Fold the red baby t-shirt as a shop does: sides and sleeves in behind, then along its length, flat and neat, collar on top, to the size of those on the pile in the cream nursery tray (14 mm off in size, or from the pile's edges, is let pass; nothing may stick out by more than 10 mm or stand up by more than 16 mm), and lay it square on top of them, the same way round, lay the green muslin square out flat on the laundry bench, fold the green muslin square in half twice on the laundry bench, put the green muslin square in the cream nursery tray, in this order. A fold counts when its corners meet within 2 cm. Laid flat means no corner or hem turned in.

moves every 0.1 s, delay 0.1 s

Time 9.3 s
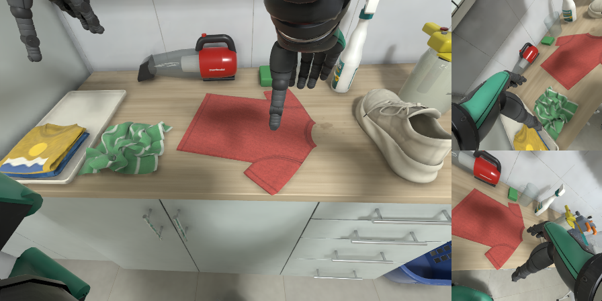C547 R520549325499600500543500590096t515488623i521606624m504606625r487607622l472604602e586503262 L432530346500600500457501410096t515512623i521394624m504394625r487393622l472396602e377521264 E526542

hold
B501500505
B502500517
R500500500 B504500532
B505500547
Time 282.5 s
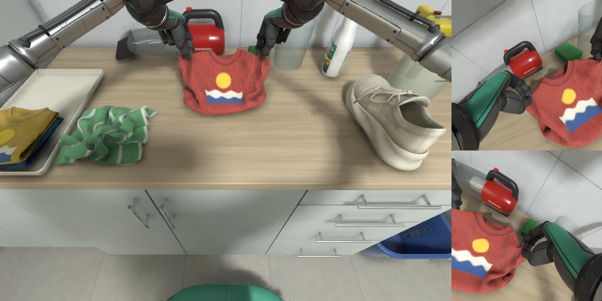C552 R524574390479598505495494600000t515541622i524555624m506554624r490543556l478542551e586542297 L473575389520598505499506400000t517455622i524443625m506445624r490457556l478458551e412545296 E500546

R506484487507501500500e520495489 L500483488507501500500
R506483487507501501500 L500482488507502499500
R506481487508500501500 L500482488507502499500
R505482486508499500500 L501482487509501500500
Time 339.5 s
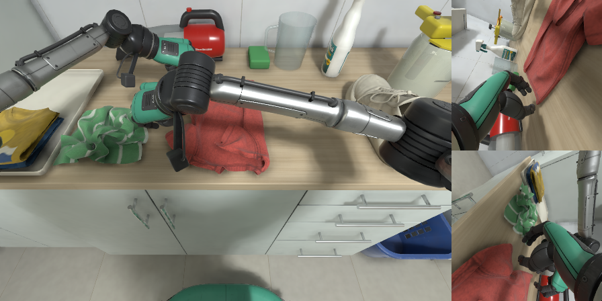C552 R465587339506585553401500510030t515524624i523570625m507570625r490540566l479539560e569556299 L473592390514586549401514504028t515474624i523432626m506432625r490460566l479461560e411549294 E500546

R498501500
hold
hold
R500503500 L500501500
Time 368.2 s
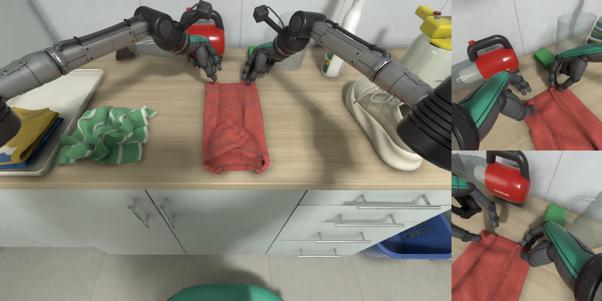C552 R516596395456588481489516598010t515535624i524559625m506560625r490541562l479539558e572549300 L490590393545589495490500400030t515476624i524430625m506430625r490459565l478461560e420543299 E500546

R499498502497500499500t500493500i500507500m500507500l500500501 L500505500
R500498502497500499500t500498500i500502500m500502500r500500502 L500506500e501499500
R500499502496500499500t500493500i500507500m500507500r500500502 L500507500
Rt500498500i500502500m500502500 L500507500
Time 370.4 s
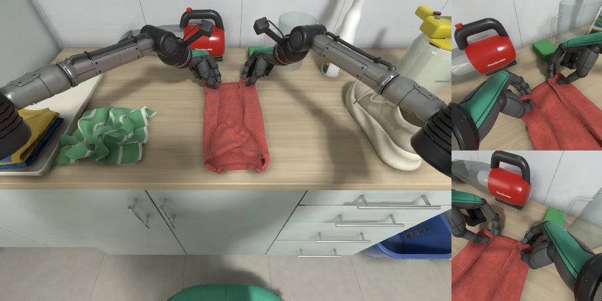C552 R516598394455589492489503599011t516538621i523564623m506565623r490541562l479539556e578552298 L490598391545589493490497401012t516462621i523436624m506435623r490459562l479460556e421546299 E500546

R501500497t499496502i500500501m500500501r500500497l500500498 L500499497t500502501i500501500m500501500r500499497l500500498
R501500497499500500500t500498501m500499501l500500498 L500500497t500500501i500502500l500500498
R500500497t500503499i500497499m500497500r499501497l500501498 L500499497499500500500t500498500i500503500m500502500r500499497l500499498
R500500497499500499500t500506498i500496499m500496499l500501498 Lt500497500l500499498
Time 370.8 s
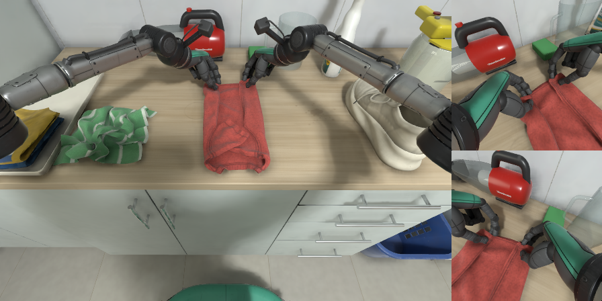C552 R516598393455589491489504599012t516536622i523563625m506564623r491541559l479540553e580551297 L490598390545589492490496401011t516463622i523437624m506437623r490459559l479460554e420546299 E500546

R500500497498500499500t500507498i500496499m500496499 L500499498499500500500t500497499i500503500m500503500r500499498
R500500498r500501499l500501499 L500500497t500496499i500503499m500503500l500499499
R500500498498500500500i500498500m500497500r500502499 L499500497498500500500i500503499m500504500r499499499l500499499
R500500497498500500500t500498502i500500501m500500501l500501499 L500500497t500496499
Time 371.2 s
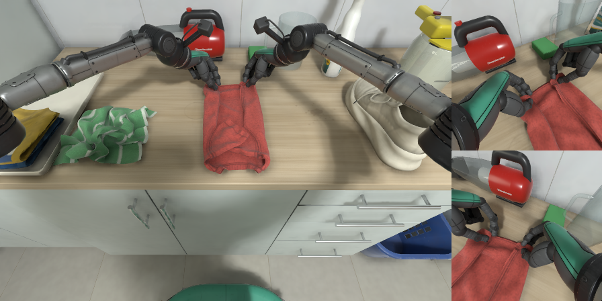C552 R516598392456589490489506599003t516542621i523559623m506560623r490541557l478541551e580551297 L490598389545589491490495401005t516460622i523441624m506440624r490458556l478459552e419546298 E500546

R500499497498500500500t500498501 L500499498498500501500i500502500m500503499
Rt500500501i500499500m500499501 Lt500497499i500502500
Rt500503499i500497499m500498500 Lt500497499i500503500m500502499
L500500499t500496499m500502499
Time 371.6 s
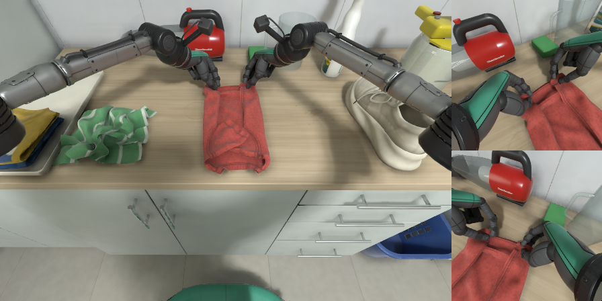C552 R516598391456589487489509599004t516540622i523559624m506559624r490543556l478542551e580550297 L490598388544589489490492401000t516457621i523443624m506443623r489457556l478458551e420545299 E500546

Rt500503499m500497499 Lm500503499
Rt500503499i500498500 Lt500496499i499502499
Rt500501500i500499500m500499500 Li499503499m500504499
R500500500 Lt500495498
L500500500
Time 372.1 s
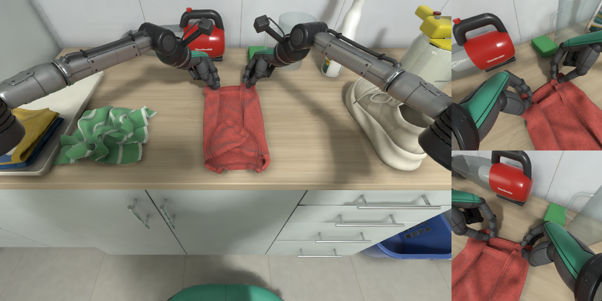C552 R516598391456589487489509599001t516541622i523557624m506557623r490543556l478542551e580551297 L490598388544589488490492401000t516456621i522446623m506444623r489457556l478458551e419546299 E500546

Rt500502500m500499500 Lt501494498i500503499m500504499
Lt501493498
Ri500499500 Lm499505498
Rt500503499i500498500m500499500 Lt500492497i499503499
R500499499m500498500 L500499499t500492497m499506498
R500497499501500500500t500504499 L501497499501500499500t500492497i499504499
R500494498503500500500t500503500 L501494498503500499500t501491497m500506498
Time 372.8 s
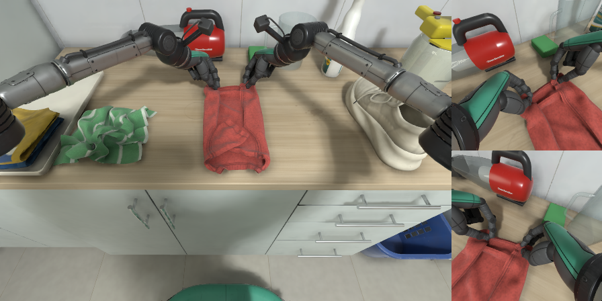C552 R516598391456589487489509599000t516541622i524556624m506557624r490543556l478542551e580550297 L490598388544589489490492401000t516455621i522447623m505444624r489457556l478458551e419546299 E500546

R500492497504500501500t500503499 L500492497504500500500t501490496m500507497
R500490497505500501500t500503499i499498499m500498499 L500490497504500500500i500505498
R499489496505500501500i499497500 L501488496504500499500t501489495m500508497
R500487495m500497499 L500487496503500499500i499505498
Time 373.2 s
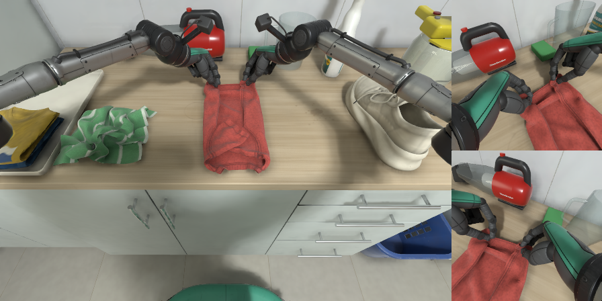C552 R516594390455589493490502599000t516542623i523556624m506556624r490543556l478542551e584550296 L490594387545589494490498401000t516455622i523447624m506445624r489457556l478458551e416545298 E500546

R500486495501500500500 L500486495e493491499
R500485495t500504499 L500485495
R500485494 L501485494
R501486494 L501486494t501488495
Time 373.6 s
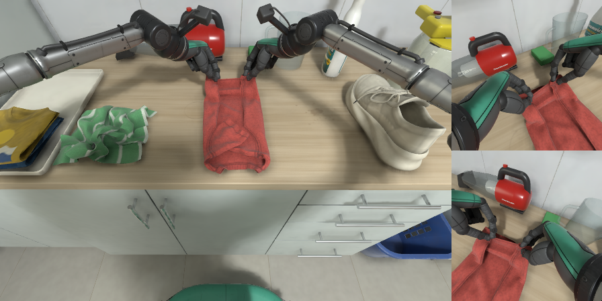C552 R516588388455589495490500599000t516542623i523555625m506556624r490543556l478542551e587549295 L490588385545589496490500400000t516455622i523447623m506445624r489457556l478458551e413541297 E500546

R501487494500499500500i500497499 L500488494
R500491496 L500491496
R500496498m500497499
L500499499
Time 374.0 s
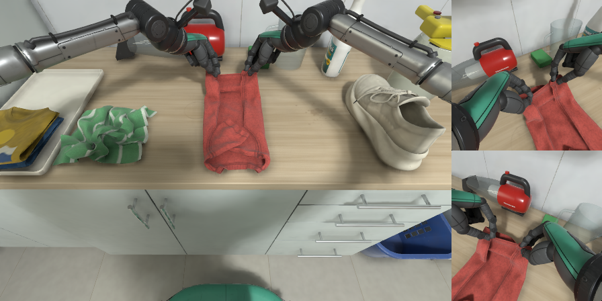C552 R516583386455589495489500599000t516542623i523555625m506556624r490543556l478542551e589547294 L491583383545589496490500400000t516455622i523447624m506445624r489457556l478458551e411539296 E500546

Rt500505498
hold
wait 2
R500494496501500500500 L500495496501500500500
R500489492503500500500 L500489492502500500500
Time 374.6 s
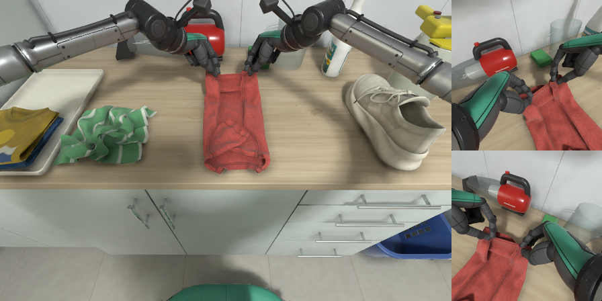C552 R516583386455589495489500599000t516542623i524555625m506555624r490543556l478542551e589547294 L491583383545589495490500400000t516455622i523447624m506445624r489457556l478458551e411539296 E500546

R500485488504500501500 L500485488503500500500
R501485485504500501500e515494492 L500485485504500500500
R501486483504500501500 L500486484504500499500
R500487483503500500500 L501488484504501499500
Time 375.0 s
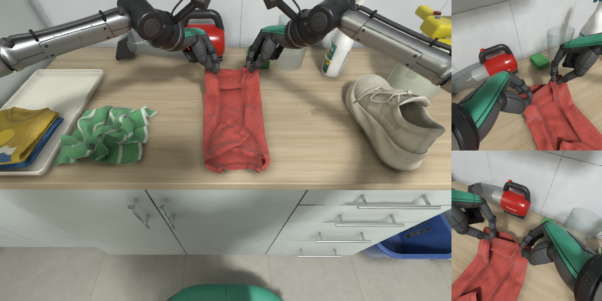C552 R517577381454589500489494599000t516542623i524555625m506555624r490543556l478542551e595546291 L491577378545589500490505401000t516455622i523447624m506445624r489457556l478458551e406537294 E500546

R500490484503500500500 L501490485503501500500
R500493487 L500492487503500500500
R500496492501500501500 L500496492
hold
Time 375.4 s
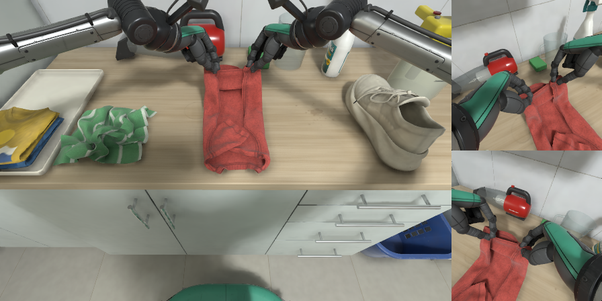C552 R517574374454589504489490599000t516542623i524555625m506555624r490543556l478542551e600544287 L491574372546589505490511401000t516455622i523447624m506445624r489457556l478458551e401536290 E500546

hold
hold
hold
L500499500 B499500500
B490500500
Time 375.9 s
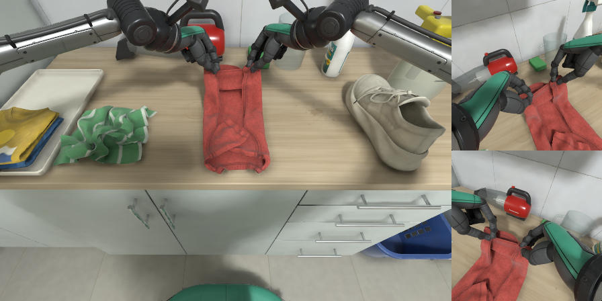C552 R516573374454588504489490599000t516542623i524555625m506555624r490543556l478542551e601545287 L491574372546589505490510401000t516455622i523447624m506445624r489457556l478458551e401537290 E500546

B475500500
B464500500
B462500499
B469500499
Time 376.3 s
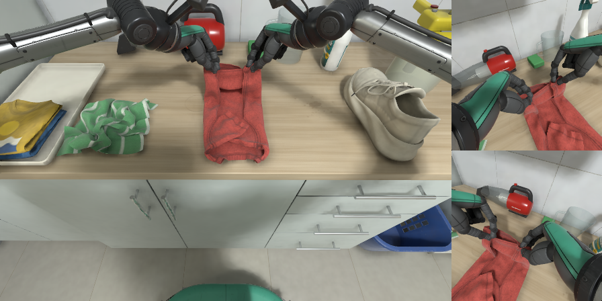C553 R516574374454589504489491599000t516542623i524555625m506555624r490543556l478542551e601544285 L491574372546589504490510401000t516455622i523447624m506445624r489457556l478458551e401536289 E500546

B484500500
hold
hold
hold
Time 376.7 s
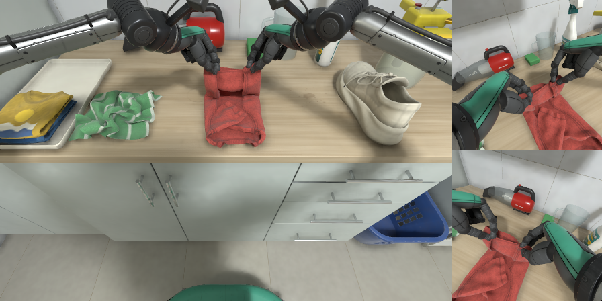C552 R516573374454588505490489599000t516542623i524555625m506555624r490543556l478542551e601545288 L491573372546589505490511401000t516455622i523447624m506445624r489457556l478458551e401537291 E500546

hold
hold
hold
hold
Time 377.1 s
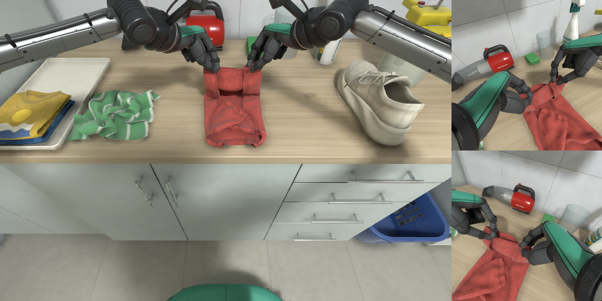C552 R516573374454588504489490599000t516542623i524555625m506555624r490543556l478542551e601545288 L491573372546589505490511401000t516455622i523447624m506445624r489457556l478458551e401537291 E500546

hold
hold
hold
R500499493501500500500 L500499494501500500500
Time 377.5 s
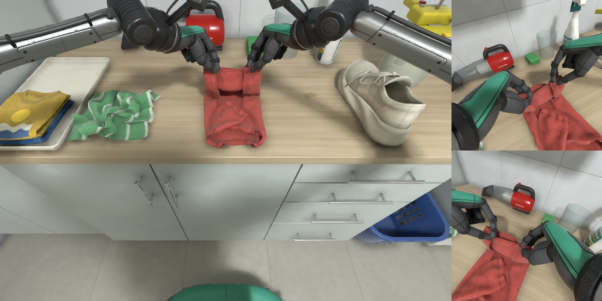C553 R516574374454589504489490599000t516542623i524555625m506555624r490543556l478542551e601545286 L491574372546589504490510401000t516455622i523447624m506445624r489457556l478458551e401536290 E500546

R500501488502499500500 L500500490502501500500
R500502485503499500500 L500501487503501499500
R501501483504499501500 L500502485503501499500
R500502481504498501500 L500503484504501499500
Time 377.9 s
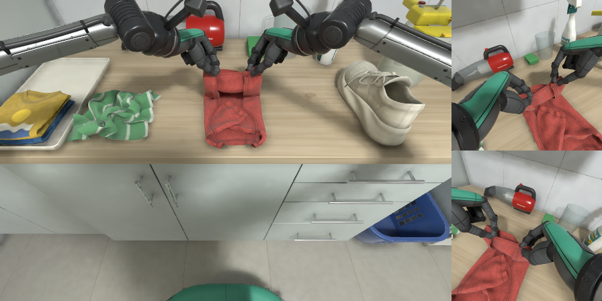C552 R517574370454588506489487599000t516542623i524555625m506555624r490543556l478542551e604545284 L491574368546588507489513401000t516455622i523447624m506445624r489457556l478458551e399537288 E500546

R500503480504498500500 L501503483504501499500
R500504480504499500500 L501504483504501499500
R501506480504499501500 L501505483504501499500
R501506480504498501500 L500506483504501499500
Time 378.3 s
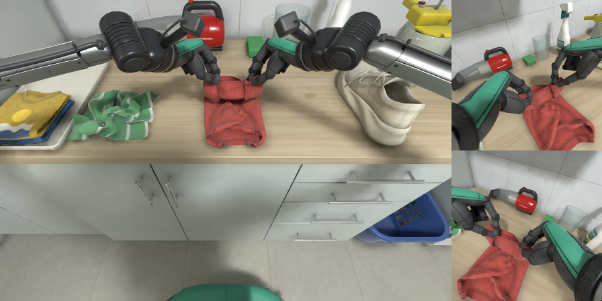C552 R517575362453588511487481597000t516542623i524555625m506555624r490543556l478542551e609547278 L491575362547587511488519403000t516455622i523447624m506445624r489457556l478458551e394539284 E500546

R501507480504498501500 L500508483504502500500
R500510481504498501500 L501510483504502500500
R500512481503498500500 L501512484503502499500e494505492
R500512483503498500500 L500512485503502499500i499506498
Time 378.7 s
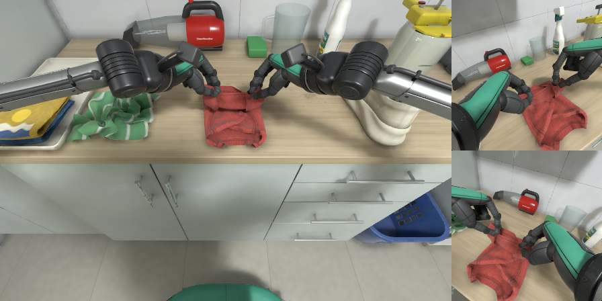C552 R517579354451586516485474595000t516542623i524555625m506555624r490543556l478542551e613549272 L491579354548586516486526404000t516455622i523447624m506445624r489457556l478458551e391543280 E500546

R501512485503499501500 L500512486503501499500
R501512487503499501500 L501512488503501499500
R500511488 L501510491503501500500
R500509491502499500500 L500509492502500500500m500508496
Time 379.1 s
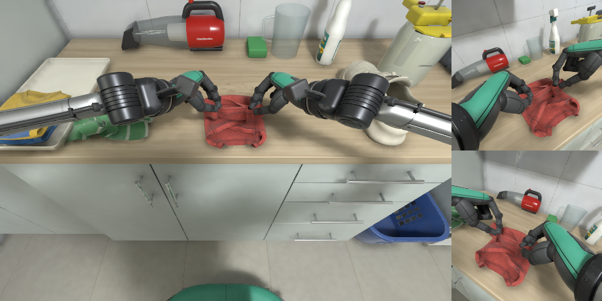C552 R517584347451585519483469594000t516542623i524555625m506555624r490543556l478542551e616551267 L492584349550585519484530406000t516455622i523447624m506445624r489457556l478458551e389546277 E500546

R500508493 L500508493
R500507494501500500500e502500496 L500507494501500499500
R500506495501500501500e502500497 L500506495502500500500
R500505496 L500505496
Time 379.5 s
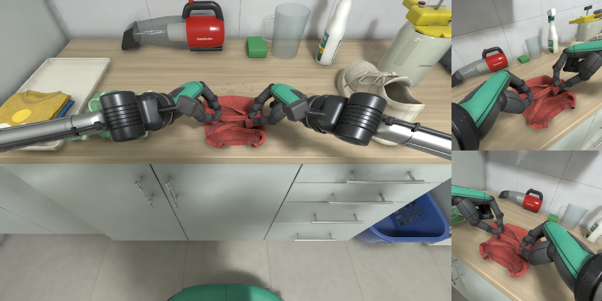C552 R517588344450584520483467593000t516542623i524555625m506555624r490543556l478542551e617552264 L492588346550584521484533407000t517455622i523447624m506445624r489457556l478458551e388549274 E500546

R500505497501500500500 L500504498501500500500
R500502499 L500502499
hold
hold
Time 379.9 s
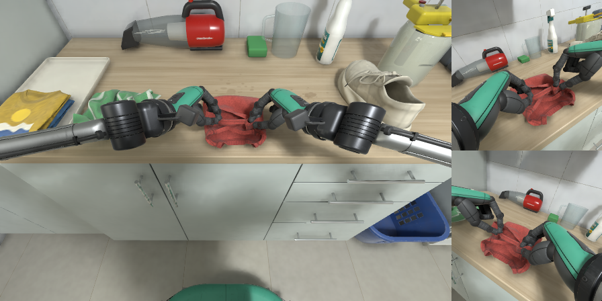C553 R517590343450584522483466592000t516542623i524555625m506555624r490543556l478542551e618552263 L492590345550584523484534407000t517455622i523447624m506445624r489457556l478458551e388550273 E500546

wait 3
R500500498501500500500 L500500498
R500501496 L500500496501501499500
R500501495502499500500 L500501495502501499500
R500501494 L499502494502501500500
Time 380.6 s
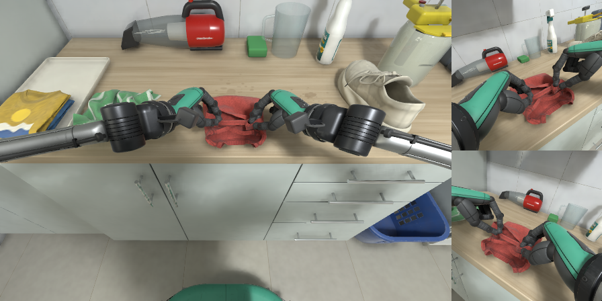C553 R518590342450584522483465592000t516542623i524555625m506555624r490543556l478542551e618553262 L492590344550583523484535408000t517455622i523447624m506445624r489457556l478458551e387550273 E500546

R500502493502499501500 L499502493502501500500
R500502493502499501500 L500502493502501499500
R500502494502499500500 L501502493502501499500
R500502494502499500500 L500502494502501500500
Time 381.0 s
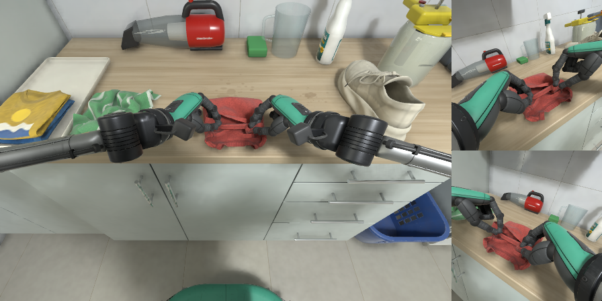C553 R518591339449582524482462591000t516542623i524555625m506555624r490543556l478542551e619553260 L492591341551582525483538409000t517455622i523447624m506445624r489457556l478458551e386552271 E500546

R500502495502499501500 L500501495502501500500
R500501496502499501500 L500501495
hold
R500500499 L500500499501500500500
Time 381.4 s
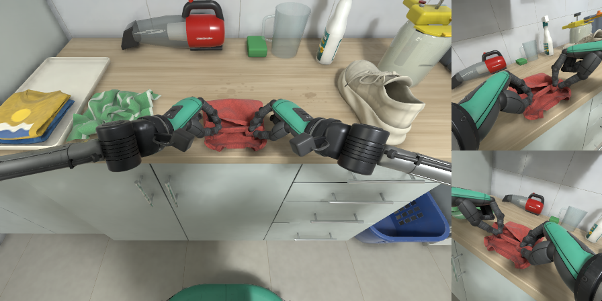C553 R518592337448581526481459589000t516542623i524555625m506555624r490543556l478542551e619554258 L492592339552582526482540410000t517455622i523447624m506445624r489457556l478458551e385553269 E500546

hold
hold
hold
B499500500
B491500500
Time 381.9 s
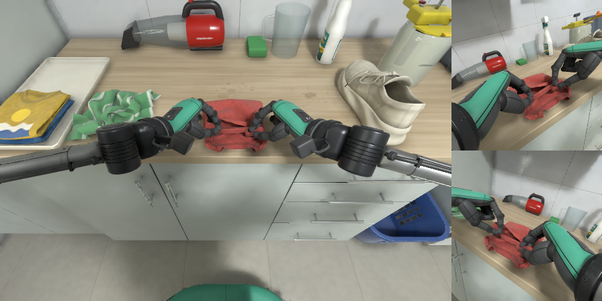C553 R517592337448581526481459589000t516542623i524555625m506555624r490543556l478542551e619554258 L492592338552581527482541411000t517455622i523447624m506445624r489457556l478458551e385553269 E500546

B480500500
B475500500
B481500500
hold
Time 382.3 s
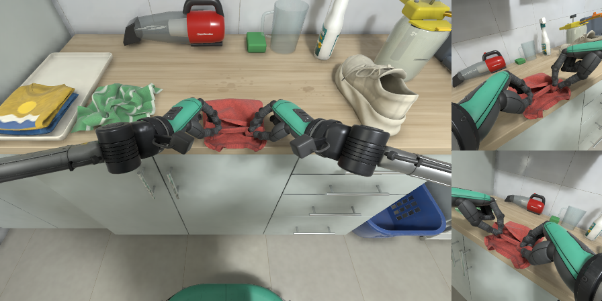C552 R517592337448581526481459589000t516542623i524555625m506555624r490543556l478542551e619554260 L492592339552581527482541411000t517455622i523447624m506445624r489457556l478458551e385553271 E500546

R500503506
hold
hold
hold
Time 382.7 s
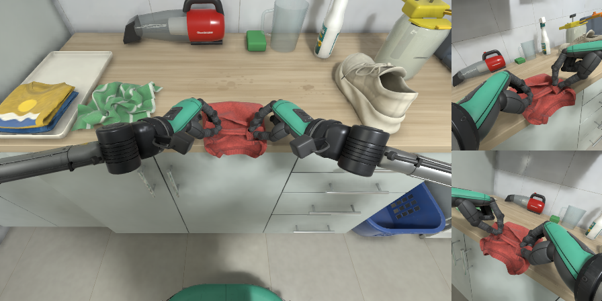C553 R517592337448581526481459589000t516542623i524555625m506555624r490543556l478542551e619554256 L492592338552582526482540410000t517455622i523447624m506445624r489457556l478458551e385553267 E500546

hold
hold
hold
hold
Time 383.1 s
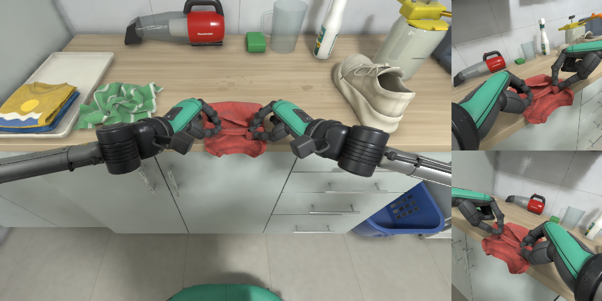C552 R517592337448581526481459589000t516542623i524555625m506555624r490543556l478542551e619554258 L492592338552581527482541411000t517455622i523447624m506445624r489457556l478458551e385553269 E500546

hold
hold
hold
hold
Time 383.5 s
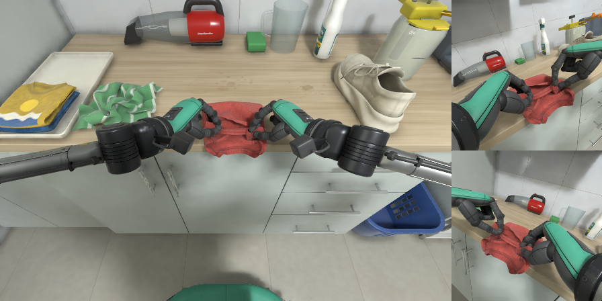C552 R517592337448581526481459589000t516542623i524555625m506555624r490543556l478542551e619554258 L492592339552581527482541411000t517455622i523447624m506445624r489457556l478458551e385553269 E500546

hold
R500500499498500500500t500504499 L500500499498500500500t500489496m499507497
R500500499497500499500 L500500498497500501500t500491496i499504498
R501500499496500499500t500502500i500499500m500499500r500499502l500499501 L499500498496500501500t500495498i500502499m500504498r500500502l500501501
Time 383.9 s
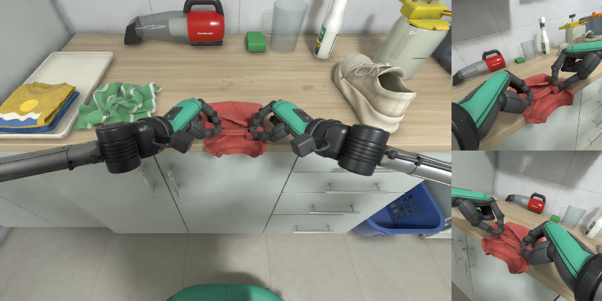C553 R517592337448582525481461590000t516542623i524555625m506555624r490543556l478542551e619554258 L492592338551582525482539410000t516455622i523447624m506445625r489457556l478458551e385553269 E500546

R501501498495500499500t499496501i500502500m500502501r500499503l501498505 L499500498495500501500t499504501i500497501m501500500r500501503l501502505
R501500498494500499500t499493501i500504500m500504501r500498508l501499506 L499500498494500501500t499510502i501494501m501496500r501502508
R501500498494500498500t499493501r500499505l501498507 L500500498494500502500t498511502i500494501r500501505l501501507
R501500498494500498500t500493500i500505500m500505500 L500501497494500502500t498513502i500492501m500493501
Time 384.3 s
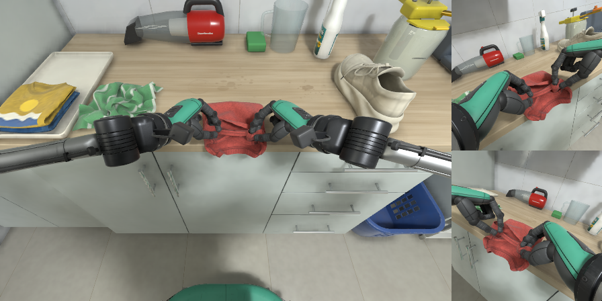C553 R518592336449584518480468593005t515537624i524557625m506558625r490541561l479540556e620552259 L491592337550584519481532407002t516461623i523444625m506443625r490459561l479460556e385551270 E500546

R500500497493500499500t500497500i500503500m500502500r500500502 L499501497493500502500t499506501i500494501r500500502l500501502
R501500496492500499500t500495500i500505500m500504500r500500502l500500501 L499500497492500502500t500505500i500492500m500493500r500500502l500500501
R501500496492500498500t500497500i500503500r500500502 L499500496492501502500t501501500i500495500r500500502
R501499495491500497500t500495500i500504500m500505500r500500502 L499500494491501503500t500503500i500495500m500494500r500500502
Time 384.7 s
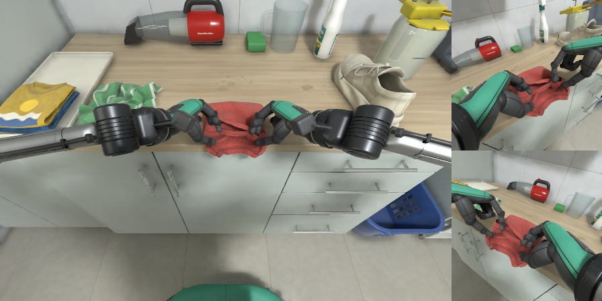C553 R518593334451587509480479596015t515532624i524562625m507562625r490541564l479539559e619550261 L491593335548587509480521404019t515470624i523435625m506435625r490459564l478461559e386548272 E500546

R500499493490499497500t500497500m500503500 L498500494490500504500t500503500m500495500
R500499493489499498500t500496501i500504501m500504500r500499501 L499499494490500504500t500504500i500496500m499495500r500501501
R501499495490500498500t500497500i500503500 L499499494491500505500i500497500
R502496496493499499500t500495500i500505500m500505500 L500497494495499506500t500504500i500497500m500499500
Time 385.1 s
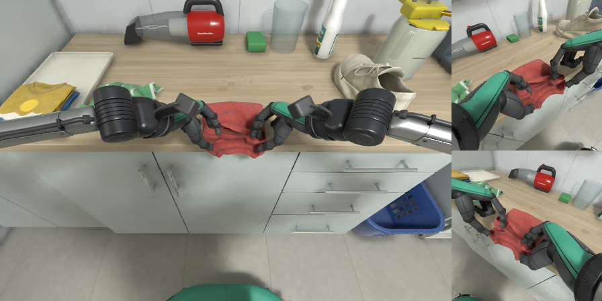C553 R519592331454589495478494597024t515527624i524566626m507567625r490540566l479539559e619548263 L490593332543590496479506402028t515473624i524431625m506429625r490460566l478461560e387545274 E500546

R503493497497498501500t500498500i500501500m500501500 L500493495500499508500t500504500
R504488497500498503500t500495500i500505500m500505500 L500488496504499509500t500505500i500497500m501499500e505490509
R503486497501497503500t500498500i500502500m500502500 L500485496505498510500i500499500
R503489498501497503500t500494500i500507500m500506500 L500488496506498510500t500506500i500496500m500496500
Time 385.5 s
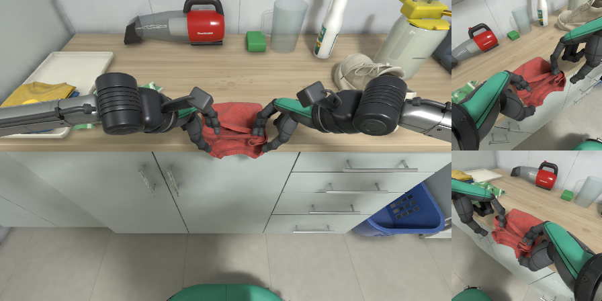C553 R520589329453588490476498597033t515523624i524571625m507571626r490540566l479539559e620546262 L490589330532595498481504402035t515478624i524428625m506427625r490460566l478461560e389542277 E500546

R502493500502498504500t500498500i500502500m500501500 L501493497507498510500t500502500i500498500m500498500
R501497500504498504500t500493500i500506500m500506500 L502498499508498510500t500506500i500494500m500495500
R501499500505498504500t500498500i500501500m500502500 L502499500509498510500t500502500i500498500m500499500
R501501501505498504500t500493500i500507500m500507500 L501499500509498509500t500507500i500494500m500494500
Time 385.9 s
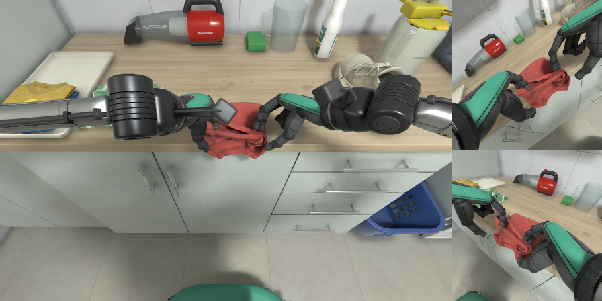C553 R520586329448585492473492596043t515518624i524576625m507576626r490540566l479539559e621544260 L490587330517598509483512402044t515483624i524423625m506423626r490460566l478461560e392540282 E500546

R501501502505498504500t501499500i500501500m500501500 L501500500508497509500t500502500i500499500m500499500
R502501502505499503500t501493500i500507500m500506500 L502501501508497509500t500507500i500493500m500494500
R502501503505499503500t500498500i500501500m500501500 L502502502508498509500t501501500i500498500m500499500
R502502503505499504500t500493500i500507500m500507500 L502502502508498509500t501506500i500493500m500493500
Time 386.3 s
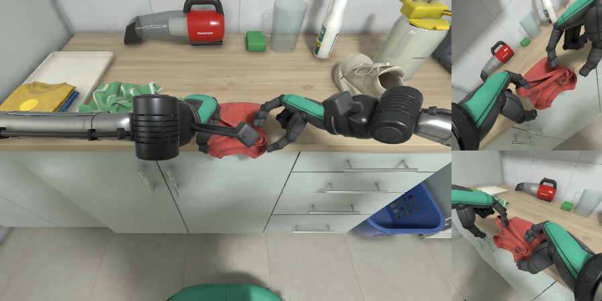C553 R521586330444583498471483594052t515513624i524581625m507581626r490540566l479539559e622544257 L490587331503598522484522404054t514488625i524419625m506419626r490460566l478461560e398541287 E500546

R502503503504499503500t500499500i500501500m500502500 L501502502507497508500t500502500i500498500m500498500
R502503503503499503500t500494500i500506500m500507500 L501502502506498507500t500506500i500494500m500494500
R501502504503499503500t500498500i500502500m500502500 L501503503506498507500t500502500i500499500m500498500
R501502504503499502500t500494500i500506500m500505500 L501503503506498506500t500505500i500496500m500495500
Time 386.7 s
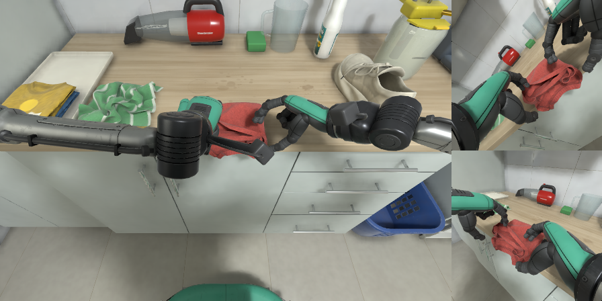C553 R521587332441580501470477593060t515510624i524584626m507585626r490540566l479539559e623545255 L490588332492595531484529406061t515491625i524415625m506415626r490460566l478461560e404542291 E500546

R501502503503499502500 L501502502505499505500
Ri500503500 L501501501
hold
R500500500
